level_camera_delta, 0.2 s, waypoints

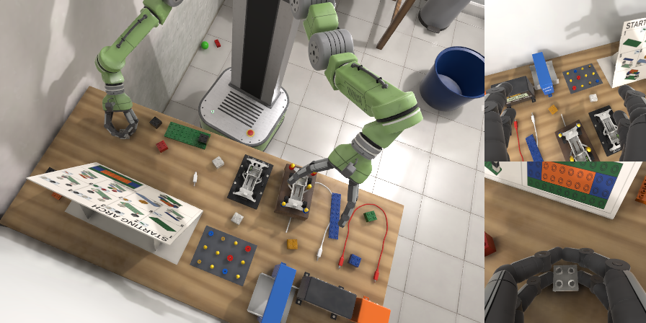R -378 1057 478, 3 71 -71, -100 0 -5, 0, tips 18 -8 141, 18 3 139, -18 21 145, -18 -21 145. L 217 726 175, -46 72 -52, -75 0 66, 126, tips 18 74 147, 18 -74 147, -18 -74 147, -18 74 147. Base. Camera 1088, 5 94 34, 100 -5 0

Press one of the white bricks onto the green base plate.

R510470500500500500527t500487506i500519508m500501502r500500502 L501500499500500501500i500500500m500500500r500500500
